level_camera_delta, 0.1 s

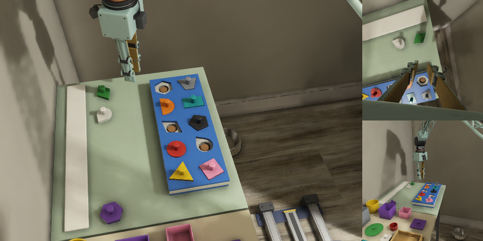R -151 761 796, 2 100 -1, 23 0 97, 34. Camera 1644, 0 79 62, 100 0 0

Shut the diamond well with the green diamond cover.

R443512499501500502500
